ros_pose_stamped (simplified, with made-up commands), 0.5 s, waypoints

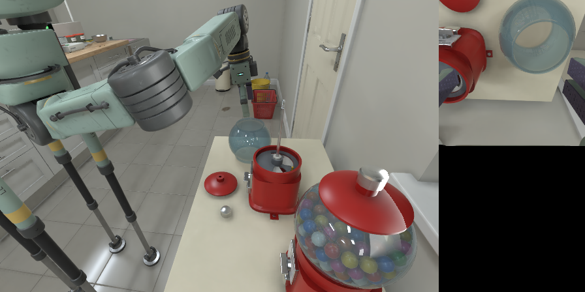R 619 344 231, 15 4 -99, -26 97 0, 120. Base. Camera 786 -268 520, -34 75 -57, 93 37 -6
pose: {position: {x: 0.6191, y: 0.3437, z: 0.2309}, orientation: {x: -0.131, y: 0.988, z: 0.008, w: 0.078}}
gripper: {position: 0.1197}
base: {forward: 0.0000, left: 0.0000, turn_left: 0.000}

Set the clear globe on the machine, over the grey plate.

pose: {position: {x: 0.5975, y: 0.3891, z: 0.2081}, orientation: {x: -0.198, y: 0.980, z: -0.003, w: 0.001}}
base: {forward: 0.0000, left: 0.0001, turn_left: 0.000}
